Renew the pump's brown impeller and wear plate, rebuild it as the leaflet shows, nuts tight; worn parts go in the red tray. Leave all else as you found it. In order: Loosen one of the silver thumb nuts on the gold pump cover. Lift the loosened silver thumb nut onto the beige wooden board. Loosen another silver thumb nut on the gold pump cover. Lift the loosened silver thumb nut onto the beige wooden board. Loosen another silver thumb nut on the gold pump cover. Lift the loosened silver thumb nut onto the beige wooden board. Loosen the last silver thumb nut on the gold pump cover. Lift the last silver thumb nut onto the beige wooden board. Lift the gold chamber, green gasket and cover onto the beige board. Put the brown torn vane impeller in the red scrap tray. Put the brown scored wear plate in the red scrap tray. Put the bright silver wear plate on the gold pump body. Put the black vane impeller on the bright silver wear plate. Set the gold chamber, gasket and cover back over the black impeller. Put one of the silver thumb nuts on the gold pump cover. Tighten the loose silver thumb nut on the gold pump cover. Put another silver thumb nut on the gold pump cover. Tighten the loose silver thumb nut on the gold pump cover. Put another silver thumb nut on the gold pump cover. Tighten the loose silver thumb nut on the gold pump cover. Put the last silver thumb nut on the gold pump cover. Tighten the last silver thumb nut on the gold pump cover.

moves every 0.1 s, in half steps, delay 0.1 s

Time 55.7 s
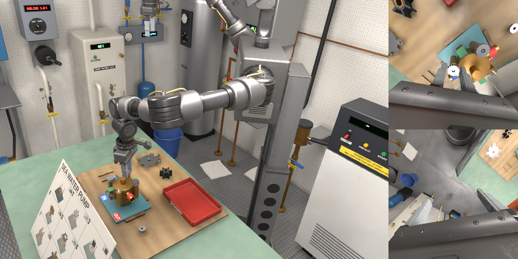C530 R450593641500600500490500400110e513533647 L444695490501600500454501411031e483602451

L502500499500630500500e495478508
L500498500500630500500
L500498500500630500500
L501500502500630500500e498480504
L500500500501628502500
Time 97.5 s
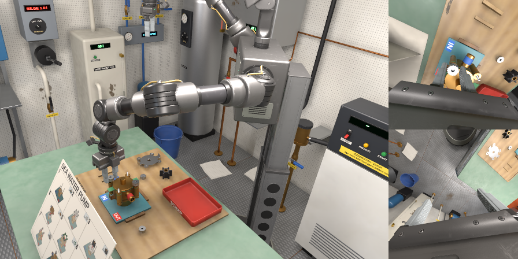C530 R450593641500600500490500400110e513533647 L430695480500600500582500558031e480596457

L501500502500630500500
L501500502500612500470
L501498502500532500500
L500498500500438500500
L502500499500384500500
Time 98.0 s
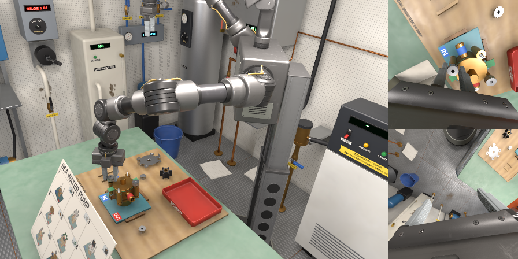C530 R450593641500600500490500400110e513533647 L430694480499600500599501512025e480596457

L502500499500370500500
L503500498500368500500
L503500498500368500500
L504500500500370500500
L504500500500370500500e501510497
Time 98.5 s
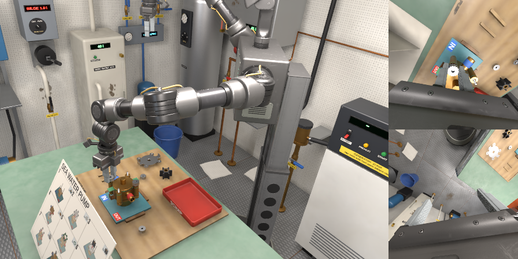C530 R450593641500600500490500400110e513533647 L430694480500600499532501595024e481602455

L504500500500370500500
L506500501500370500500e500500500
L506500501500370500500e499500498
L506500501500370500500e500496500
L504500502500372500500e498498501
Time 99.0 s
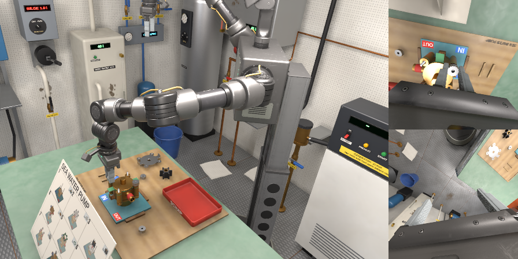C530 R450593641500600500490500400110e513533647 L430694479500600499428501569024e481603455

L504500502500372500500e498496501
L504500502500370500500
L502500503500370500500e499506498
L502500503500372500500e501496502
Re503498501 L502500503500370500500
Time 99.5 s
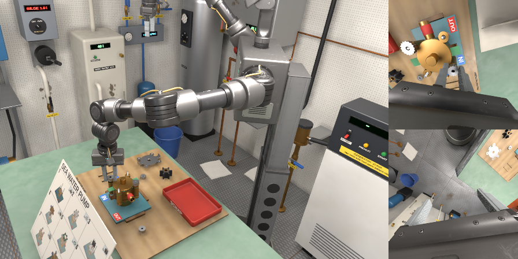C530 R450593641500600500490500400110e513533647 L430694479501600500406500465024e481603455

L502500503500370500500e499498498
L500500504501370502500
L499500503500370500500e500500500
L499500503500370500500
L500496500500372500500e502506496
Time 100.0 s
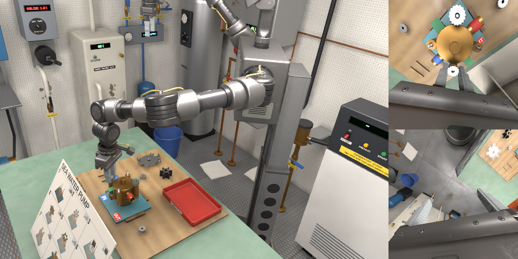C530 R450593641500600500490500400110e513533647 L430694480501600500490500400024e481603455

L500492500501378502500
L500494500501420502500
L500498500500466500500
hold
hold
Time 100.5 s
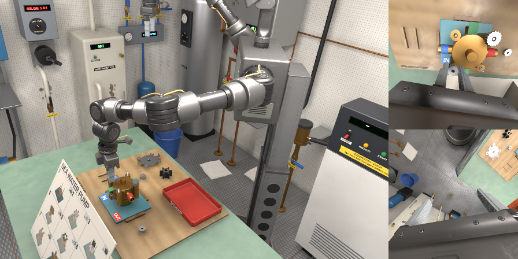C530 R450593641500600500490500400110e513532647 L430693480500600500547500411024e482605454

hold
L500476500500528500500e501468502
L501456502500558500500e501444497
L510448508500588500500e503432501
L524458516500606500500e508438495
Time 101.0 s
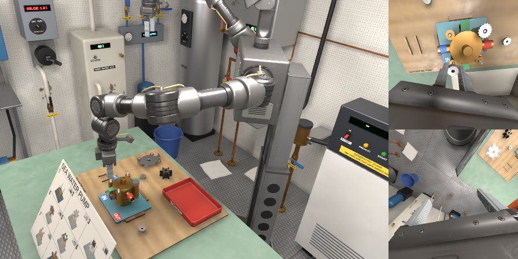C530 R450593641500600500490500400110e513532647 L431687480500600500514500401024e482596454

L549470529500616500500
L570482541500616500500
L591498554499616498500
L600512562499616498500
L605528566502616499500
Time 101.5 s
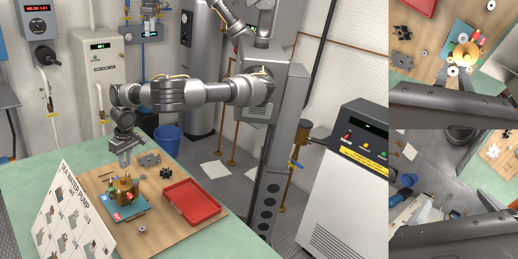C530 R450593641500600500490500400110e513533647 L449684491500600499423500436024e485589450

L604542567502616499500
L595560561501616497500
L584574551499616498500e474538533
L561586537500616500500e475548532
L538592523502616499500e479556527
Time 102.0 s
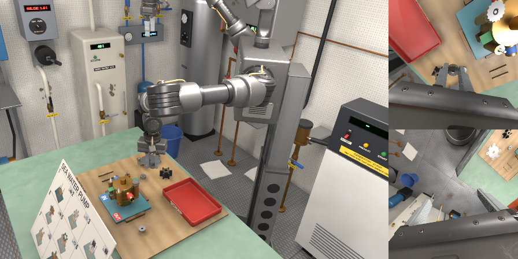C530 R450593641500600500490500400110e513532647 L471700505500600499405500532024e481597455

L519592512502616499500e492576517
L507586503501614502500
L502574499501602502500
L499558498501580502500
L498534501500546500500e502532503
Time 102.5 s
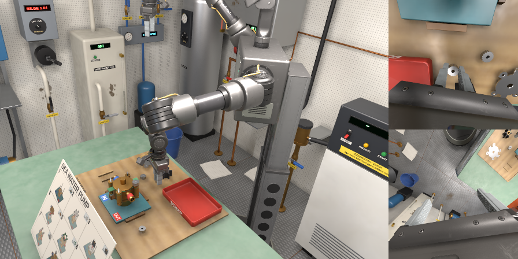C530 R450593641500600500490500400110e513532647 L473720506500600500465501594024e479612459

L500518500500520500510e503520498
L500504500
hold
hold
hold
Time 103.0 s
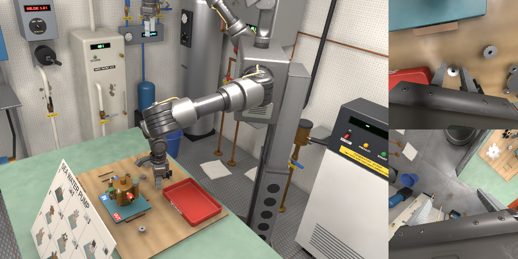C530 R450593641500600500490500400110e513532647 L473722506500600500474501597034e480614459

hold
hold
L500478500500520500500
L500454500500544500500
L500430500500566500500
L499418498500580500500
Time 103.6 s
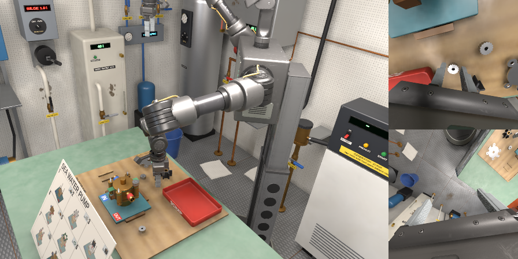C530 R450593641500600500490500400110e513532647 L473716506500600500493500600034e480608458

L495410492500586500500e508422483
L488408477500588500500e517422475
L475412457500588500500e534444453
L461420435500588500500e545458441
L451440415499588498500
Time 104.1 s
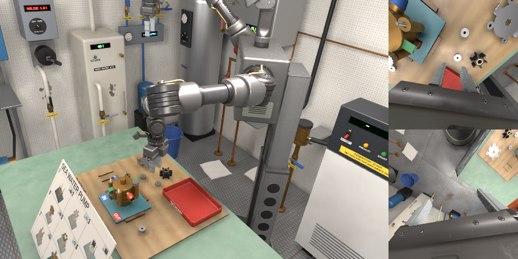C530 R450593641500600500490500400110e513533647 L469694500499600500563501577034e486592449

L445458405499586498500
L448476410499588498500
L454490423500590500500
L465506444500590500500e514512482
L478518464498588501500
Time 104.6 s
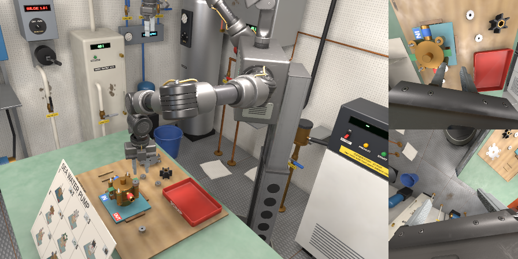C530 R450593641500600500490500400110e513532647 L457686479500600500599500512034e494589439

L491528482498588501500
L497534495500586500500
L500534500500576500500
L501530502500560500500
L500520500501536502500
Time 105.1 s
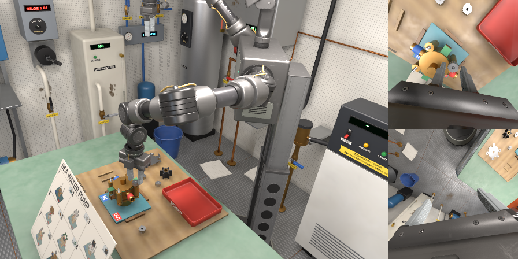C530 R450593641500600500490500400110e513532647 L455694476500600500583500444034e493593440

hold
hold
hold
hold
L501500502497500499466
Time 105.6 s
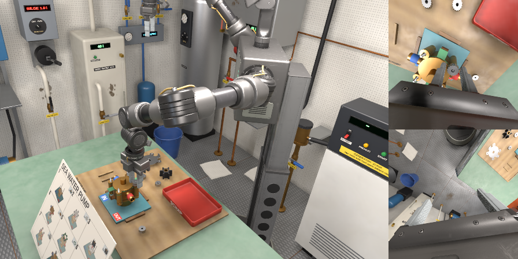C530 R450593641500600500490500400110e513532647 L455695476500600501577501436034e493594440

L501500502497492499500
L501500502499450498500
L502500499500404500500e502506496
L502500499500378500500
L502500499500370500500
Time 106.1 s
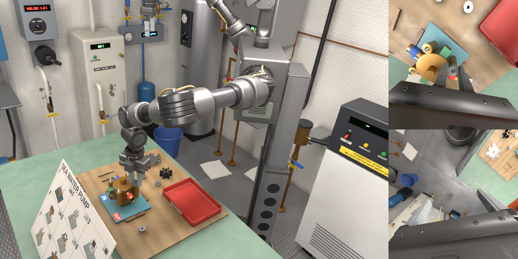C530 R450593641500600500490500400110e513532648 L455695476500600500596500473024e493595440

L502500499500370500500
L502500499500370500500
L502500499500372500500e504512495
L503500501500370500500
L503500501500370500500
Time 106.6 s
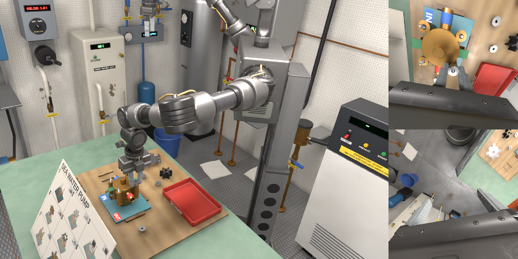C530 R450593641500600500490500400110e513533647 L455695476500600500566500576024e494599439

L503500501500370500500e504512495
L503500501500368500500
L503500501500370500500
L503500501500370500500e505512497
L503500501500370500500
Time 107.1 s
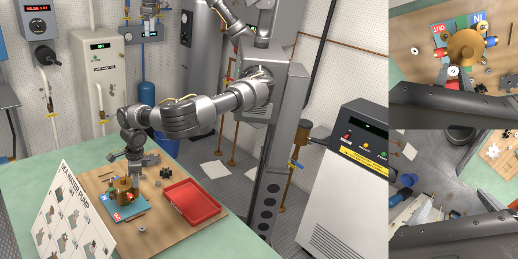C530 R450593641500600500490500400110e513532647 L455695476500600500460500592024e495602437

L503500501500370500500
L503500501500372500500
L501500502500372500500e503508498
L501500502500370500500e498496501
L501500502500370500500e497492502
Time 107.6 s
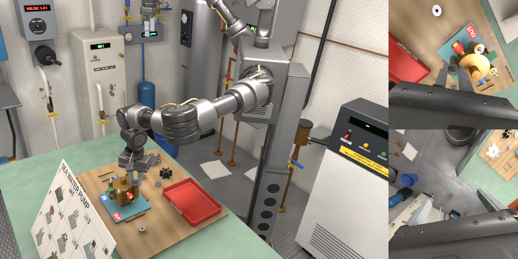C530 R450593641500600500490500400110e513533647 L455695476500600500400500504024e495604437

L501500502500370500500
L501500502500370500500e502502499
L501500502500368500500e498494501
L501500502500370500500
L501500502500370500500e500504500
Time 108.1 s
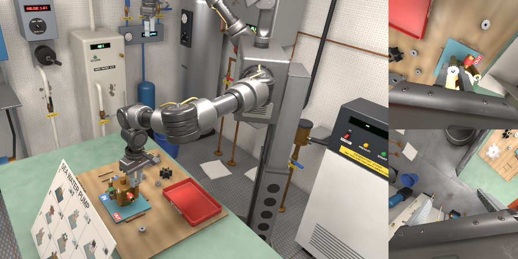C530 R450593641500600500490500400110e513532647 L455695476500600500453500412024e495603437

L500500500500370500500
L500500500500380500500
L500500500500420500500
hold
hold
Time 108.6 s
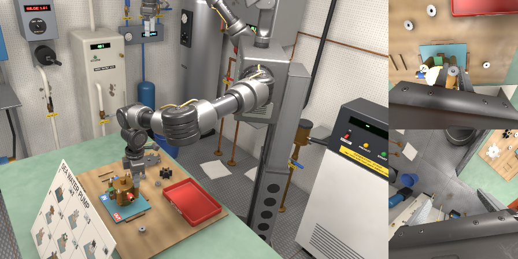C530 R450593641500600500490500400110e513532647 L455695476500600500541500409024e495606437

L500500500500500500500
hold
L500500500500526500510
L500500500500574500506e497486502
L501500502500612500500
L501500502500628500500
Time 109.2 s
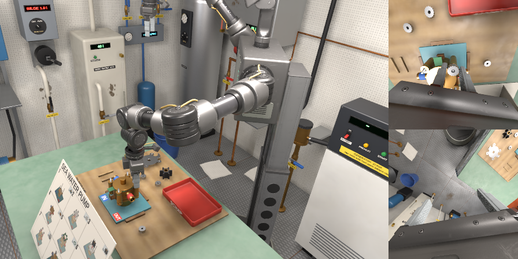C530 R450593641500600500490500400110e513532647 L455695476500600500512500401034e495604437

L501500502500630500500
L500500500500628500500e497486502
L500498500500628500500
L500498500500630500500
L500500500500630500500
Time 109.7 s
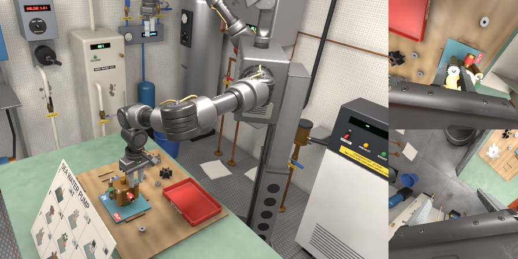C530 R450593641500600500490500400110e513533647 L455695476500600500416500446030e495601437

L500500500500630500500e496486505
L500500500500630500500
L500498500501630502500
L501500502501630502500e498484504
L502500499500630500500
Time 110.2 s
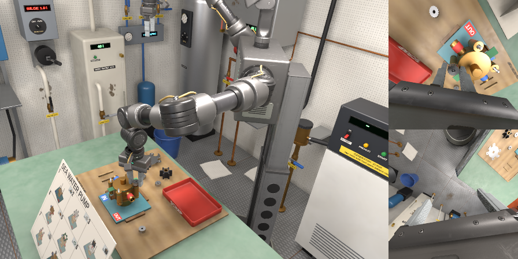C530 R450593641500600500490500400110e513532647 L455695476500600501415500553030e494598438

L500500500500628500500
L500500500500630500500
L498498501501630502500e495484508
L501498502500630500500e498494501
L502500499500628500500
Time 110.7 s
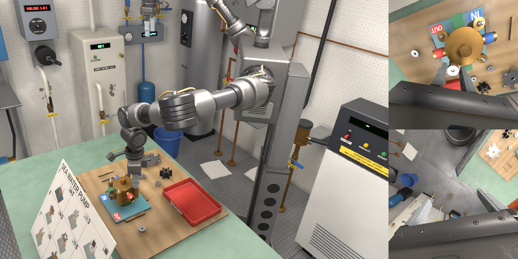C530 R450593641500600500490500400110e513532647 L455695476500600500512500599030e493595440

L502500499500628500500
L500500500500630500500e500500500
L500500500500630500500
L500500500500628500500
L500498500500630500500e502500496
